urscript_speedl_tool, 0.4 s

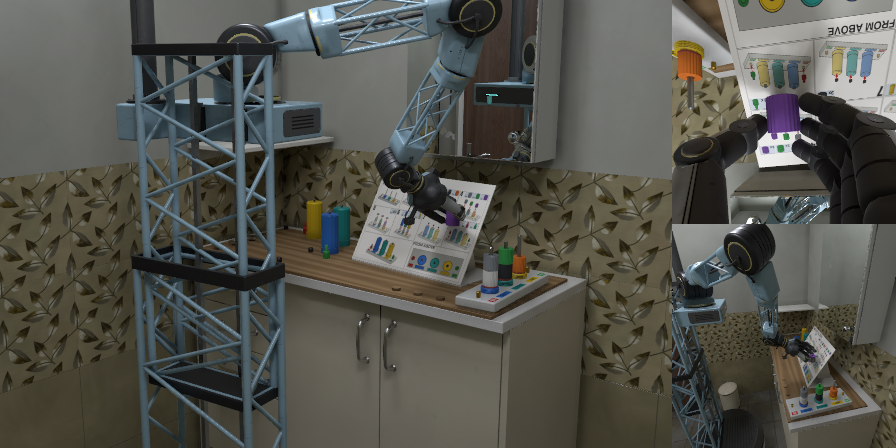R 317 424 2193, 62 52 59, -62 -14 77, 34, tips 0 -30 176, 30 24 178, 0 27 179, -30 21 178. Base. Camera 1493, 0 20 98, 100 0 0

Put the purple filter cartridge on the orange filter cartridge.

speedl(in_tool([-0.092, -0.205, 0.052, 0.06, 0.00, 0.05]), a=5)
rq_move(225)
set_thumb([0.000, 0.000, 0.000])
set_index([0.000, 0.000, 0.000])
set_middle([0.000, 0.000, 0.000])
set_ring([0.000, 0.000, 0.000])
set_base([0.000, 0.000, 0.000])
